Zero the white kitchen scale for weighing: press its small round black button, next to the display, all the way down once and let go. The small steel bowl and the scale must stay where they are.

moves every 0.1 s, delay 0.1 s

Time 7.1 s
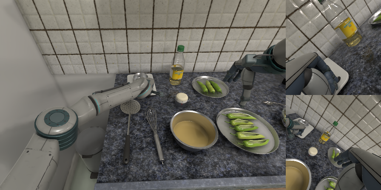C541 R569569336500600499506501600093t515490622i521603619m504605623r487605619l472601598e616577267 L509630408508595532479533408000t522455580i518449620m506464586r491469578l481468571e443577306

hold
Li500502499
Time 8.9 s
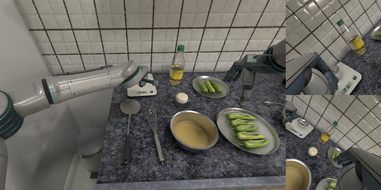C541 R569570336500600499506501600093t515490622i521603619m504605623r487605619l472601598e616577266 L499600387507595530479531407000t522455580i518450619m506464586r491469578l481468571e420555297

hold
hold
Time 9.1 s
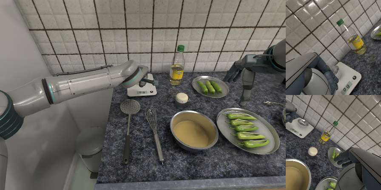C541 R569570336500600499506501600093t515490622i521603619m504605623r487605619l472601598e616577266 L499600387507595530479531407000t522455580i518450619m506464586r491469578l481468571e420555297

hold
hold
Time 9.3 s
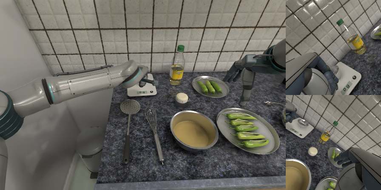C541 R569570336500600499506501600093t515490622i521603619m504605623r487605619l472601598e616577266 L499600387507595530479531407000t522455580i518450619m506464586r491469578l481468571e420555297

hold
hold
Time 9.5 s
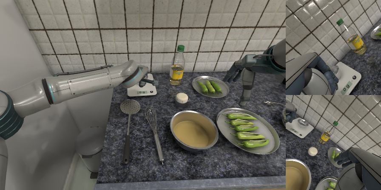C541 R569570336500600499506501600093t515490622i521603619m504605623r487605619l472601598e616577266 L499600387507595530479531407000t522455580i518450619m506464586r491469578l481468571e420555297

done
